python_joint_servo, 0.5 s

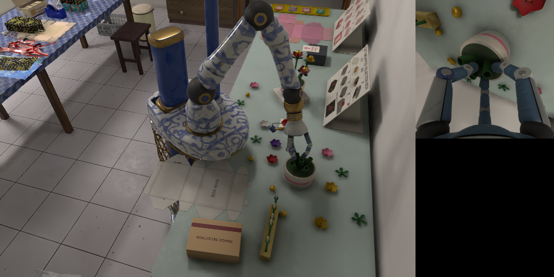R joints -68 33 -19 129 -56 22 9, 387 225 109, 44 -19 -88, -7 97 -25, 29, tips 0 -22 146, 20 12 146, -19 11 146. Torso joints 593. Base. Camera 892 -553 1085, -59 40 -70, 60 80 -5
arm.servo_j([-1.188, 0.570, -0.325, 2.254, -0.981, 0.379, 0.149])
arm.gripper.move(0.029)
arm.move_thumb(0.000, -0.022, 0.146)
arm.move_index(0.020, 0.012, 0.146)
arm.move_middle(-0.019, 0.011, 0.146)
torso.move(0.593)
base.move(0.000, 0.000, 0.000)

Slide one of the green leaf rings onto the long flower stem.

arm.servo_j([-0.959, 0.403, -0.110, 2.241, -0.698, 0.488, -0.233])
